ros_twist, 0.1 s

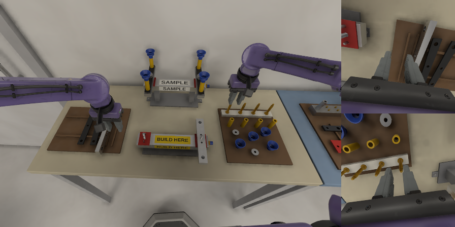R 564 -298 960, 1 0 -100, 9 100 0, 24. L 472 195 936, 0 0 -100, 11 99 0, 32. Base. Camera 125 -4 1463, 61 -3 -79, -5 -100 0

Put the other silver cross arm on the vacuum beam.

right_twist: {linear: {x: 0.000, y: 0.000, z: 0.000}, angular: {x: 0.00, y: 0.00, z: 0.00}}
right_gripper: {position: 0.024}
left_twist: {linear: {x: 0.037, y: 0.121, z: -0.037}, angular: {x: 0.00, y: 0.00, z: 0.00}}
left_gripper: {position: 0.032}
cmd_vel: {linear: {x: 0.000, y: 0.000}, angular: {z: 0.00}}
